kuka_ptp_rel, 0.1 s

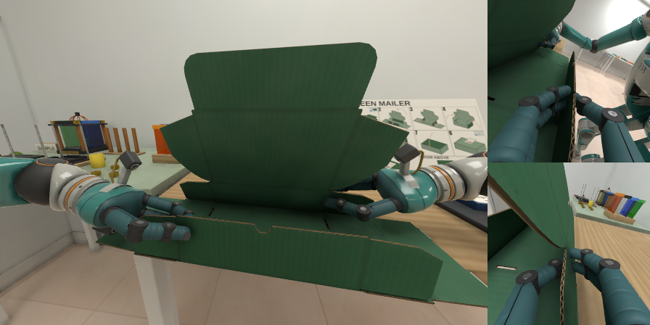R joints 40 48 -15 94 116 -64 0, 494 -123 831, 9 95 -30, 96 0 29, 0, tips 0 -5 144, 12 7 146, -12 11 145. L joints 37 70 -37 109 146 -51 13, 376 120 832, -9 -97 -23, -94 0 34, 0, tips 0 9 145, 12 -5 146, -12 -10 146. Torso joints 410. Base. Head 7 16. Camera 192 11 987, 96 12 -27, 12 -99 0

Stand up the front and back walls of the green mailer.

R: PTP_REL {A1 -1.44, A2 -0.46, A3 0.86, A4 1.23, A5 -0.66, A6 0.93, A7 -3.18}
L: PTP_REL {A1 0.34, A2 -0.92, A3 0.34, A4 -1.38, A5 -0.12, A6 -1.76, A7 3.22}
